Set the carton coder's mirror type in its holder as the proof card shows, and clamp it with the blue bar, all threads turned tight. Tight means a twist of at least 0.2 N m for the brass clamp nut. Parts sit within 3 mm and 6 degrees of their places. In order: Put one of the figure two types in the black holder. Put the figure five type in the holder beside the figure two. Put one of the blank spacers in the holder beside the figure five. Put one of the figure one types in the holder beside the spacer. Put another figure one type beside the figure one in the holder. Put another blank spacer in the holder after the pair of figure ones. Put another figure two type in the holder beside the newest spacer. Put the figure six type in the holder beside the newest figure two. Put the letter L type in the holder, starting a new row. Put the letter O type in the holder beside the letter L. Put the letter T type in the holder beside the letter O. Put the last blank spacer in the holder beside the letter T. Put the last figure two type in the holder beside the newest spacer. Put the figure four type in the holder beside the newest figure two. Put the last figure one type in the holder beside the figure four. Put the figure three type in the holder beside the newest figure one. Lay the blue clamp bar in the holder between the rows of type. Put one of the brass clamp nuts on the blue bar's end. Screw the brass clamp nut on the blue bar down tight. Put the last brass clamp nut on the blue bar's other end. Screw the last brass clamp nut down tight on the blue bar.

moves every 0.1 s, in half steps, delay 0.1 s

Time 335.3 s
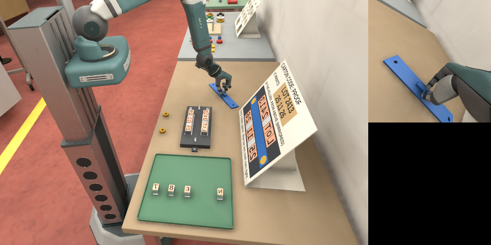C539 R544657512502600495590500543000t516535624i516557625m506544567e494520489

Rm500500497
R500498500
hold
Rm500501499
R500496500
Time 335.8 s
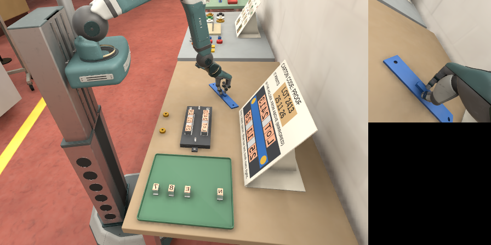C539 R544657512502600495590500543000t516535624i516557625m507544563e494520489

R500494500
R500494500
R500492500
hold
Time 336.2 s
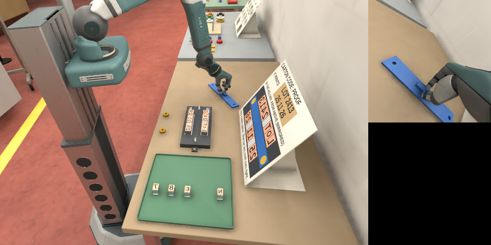C539 R544657512502600495590500543001t516535624i516557625m507545563e494520489

hold
hold
R500488500
R500476500
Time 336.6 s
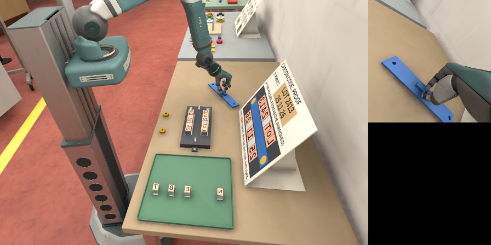C539 R544656512502600495590500543001t515535624i516557625m507545563e493519489

R499456497
R495444490
R480450464500506500500
R462466437500510500500
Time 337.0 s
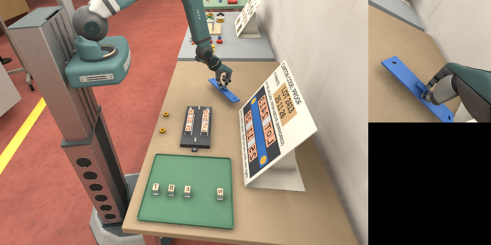C539 R544647511502600495591500542001t516535624i516557625m507545563e490513487

R447482411500514500500
R442490396500518500500
R437494391500522500500
R438492389500524500500
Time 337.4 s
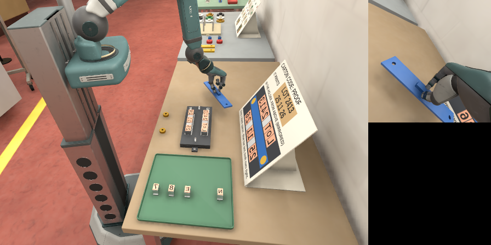C539 R533643493502600495595499532001t515535624i516557625m507545563e488505479

R436492386500526500500
R438492389500528500500
R440494394500528500500
R445494400499528502500
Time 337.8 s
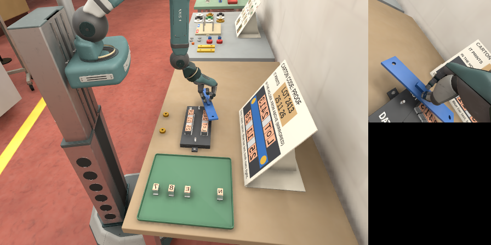C539 R520642471502600496599499513001t515535624i516557625m507545563e488502467

R450496408499526502500
R457498420498524499500
R471508442498518499500
R483516463
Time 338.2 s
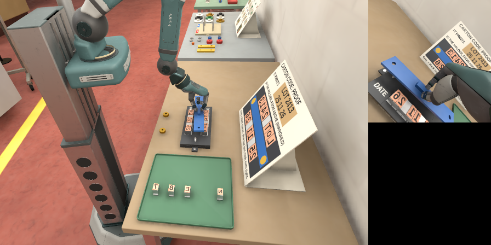C539 R510641454501600496600499496001t515535624i516557625m507545563e488501454

R493518483499504502500
R498514493500502500500
hold
hold
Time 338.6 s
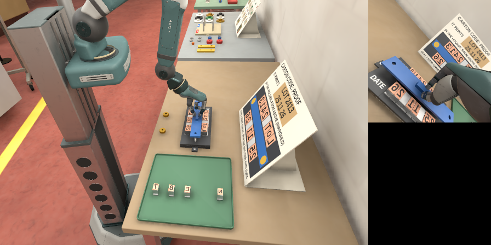C539 R508645451501600495600499492001t515535624i516557625m507545563e490505450

hold
hold
hold
R501502498502502501500
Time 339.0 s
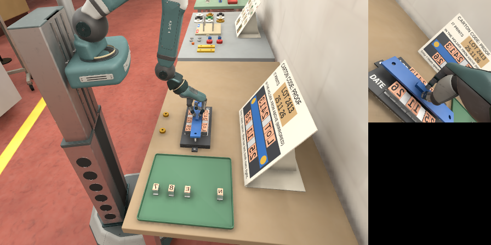C539 R508645451501600495600499492001t515535624i516557625m507545563e490505450

R501504496502504501500
hold
R500500500
R500502500
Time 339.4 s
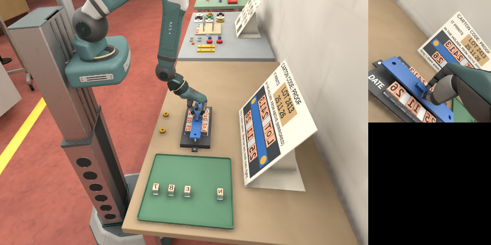C539 R509646450500600496600499491001t515535624i516557625m507545563e491506450

R500506500
R500508500
R500510500
hold
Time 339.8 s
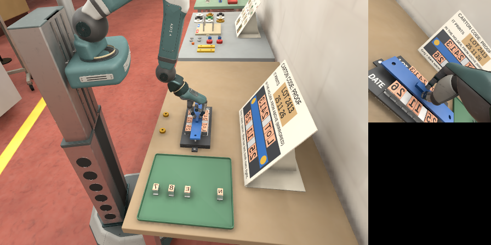C539 R509647450500600496600499491001t515535624i516557625m507545563e492507450

hold
hold
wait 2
R502500501
R502502501
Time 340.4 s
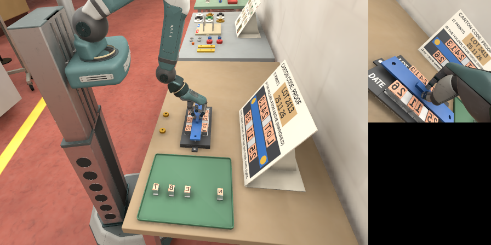C539 R509648450500600496600499491001t515535624i516557625m507545563e492508449

R500504500502502501500
R498502499
R498502499500500500500
R497502501
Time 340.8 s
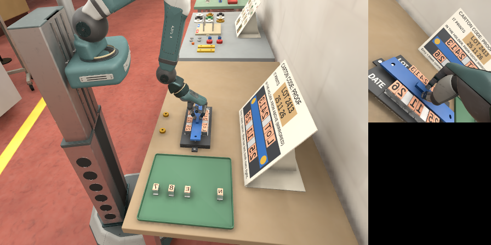C539 R509649450500600497599500490001t515535624i516557625m507545563e493509449

R499502502
R499502502
R502502501
R503502499
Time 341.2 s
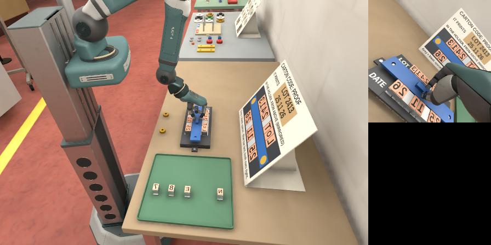C539 R509649451500600497600500490001t515535624i516557625m507545563e493509449

R501502498
R499502497
R498502499
R497502501
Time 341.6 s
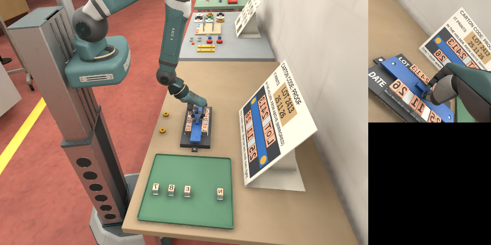C539 R509650450500600496600500490001t515535624i516557625m507545563e494510449

R499502502
R499502502
hold
R500500500
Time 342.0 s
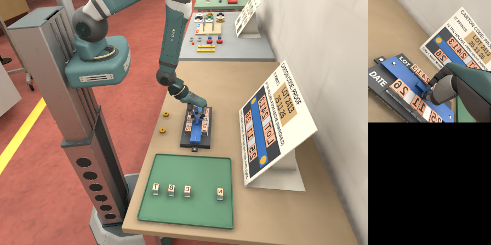C539 R509651451500600497600500490001t515535624i516557625m507545563e494511449

hold
hold
hold
R500502500
R501504498501502498500
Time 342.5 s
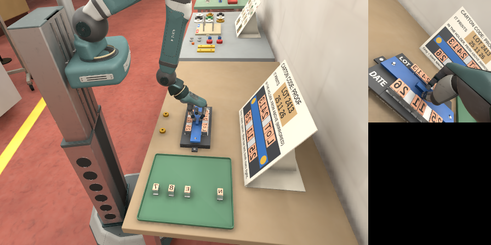C539 R509651451500600496600500490001t515535624i516557625m507545563e494511449

R501504498t502514496i502488496
R500504500t502510497i502491497
Rt501503499i501497499
Rt500499500i500501500
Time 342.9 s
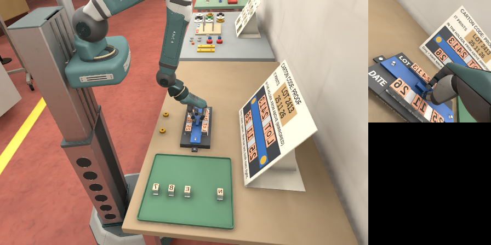C539 R509652450501600497599499489001t515535624i516557625m507545563e495513449

R500500500t500497500i499503500
hold
hold
Rt500498500
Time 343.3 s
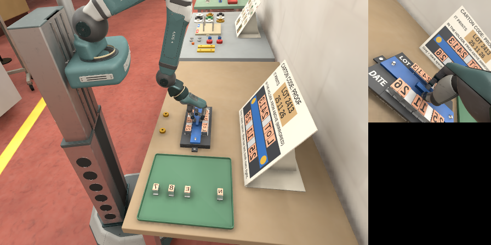C539 R509652450501600497599499489003t515534624i516558625m507545563e495513449

R500498500
R500494500t500497500i499503500
R500488500t500497500i499504500
R500480500t500492500i499509500m500500502
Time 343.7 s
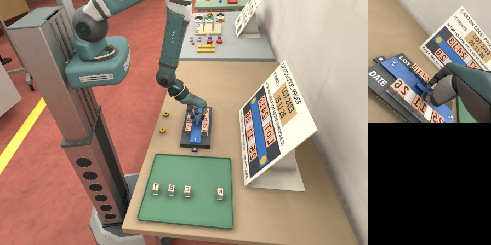C539 R509652451501600497599499490004t515533624i516559625m507545563e495512449

R500472500t500492500m500500504
R498468499t500495500i500505500m500499504
R498478499t500499500m500499507
hold
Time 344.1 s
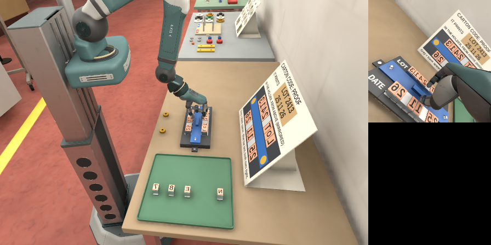C539 R509646450501600497599499489016t515525624i515568625m507544566e491507450

Rm500501504
R502500501m500500502
R500498500m500500502
R500490500e498490499
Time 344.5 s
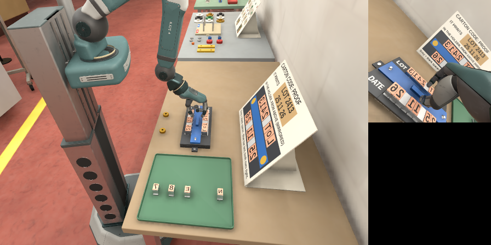C539 R509645450501600497599499489015t515526624i515568625m507544572e491506450

R500476500m500500502e498476499
R500460500e497460501
R500448500e494448500
R500450500e496448501
